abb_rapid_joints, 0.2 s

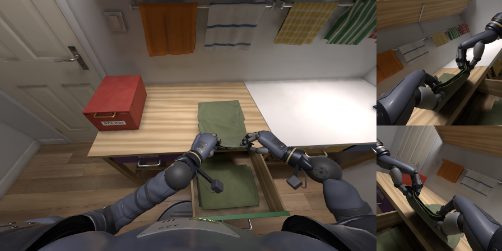R joints -34 41 23 137 82 -40 -25, 381 -234 273, 35 44 -83, 74 41 54, 1, tips 17 37 125, 22 53 127, 8 52 127, -13 47 122, -28 49 110. L joints 9 10 -59 132 -18 -64 39, 374 -108 270, 37 -43 -82, -76 37 -54, 0, tips 20 -45 122, 25 -62 126, 5 -59 125, -13 -54 121, -28 -56 109. Torso joints 680. Base. Head 0 52. Camera 125 0 729, 62 0 -79, 0 -100 0
T_ROB_R: MoveAbsJ [-34.3,41.2,22.7,136.7,82.1,-40.4,-24.6], vmax, fine, tool0;
T_ROB_R: g_MoveTo 0.8;
T_ROB_R: Set_thumb [16.5,36.7,125.3];
T_ROB_R: Set_index [22.4,53.4,126.6];
T_ROB_R: Set_middle [7.9,51.8,126.9];
T_ROB_R: Set_ring [-12.7,47.3,121.6];
T_ROB_R: Set_little [-27.8,49.0,109.6];
T_ROB_L: MoveAbsJ [8.7,10.2,-59.2,132.0,-17.5,-63.7,39.2], vmax, fine, tool0;
T_ROB_L: g_MoveTo 0.1;
T_ROB_L: Set_thumb [20.0,-45.1,121.6];
T_ROB_L: Set_index [25.2,-61.5,126.1];
T_ROB_L: Set_middle [4.7,-58.9,124.9];
T_ROB_L: Set_ring [-12.5,-54.0,121.5];
T_ROB_L: Set_little [-27.7,-55.5,109.1];
Set_torso [679.8];
Set_base [0.0,0.0,0.0];
Set_head [0.1,52.0];

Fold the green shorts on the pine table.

T_ROB_R: MoveAbsJ [-32.3,44.6,24.7,138.5,80.5,-43.6,-15.8], vmax, fine, tool0;
T_ROB_R: g_MoveTo 0.0;
T_ROB_R: Set_thumb [19.7,75.9,104.8];
T_ROB_R: Set_index [18.3,28.0,114.5];
T_ROB_R: Set_middle [4.8,38.9,119.8];
T_ROB_R: Set_ring [-12.6,47.7,121.5];
T_ROB_R: Set_little [-27.8,49.9,109.6];
T_ROB_L: MoveAbsJ [11.1,8.0,-57.0,134.4,-12.4,-70.3,37.9], vmax, fine, tool0;
T_ROB_L: g_MoveTo 0.0;
T_ROB_L: Set_thumb [19.8,-70.7,107.3];
T_ROB_L: Set_index [19.9,-39.6,116.8];
T_ROB_L: Set_middle [4.7,-49.2,121.0];
T_ROB_L: Set_ring [-12.6,-53.1,121.5];
T_ROB_L: Set_little [-27.6,-56.0,109.1];
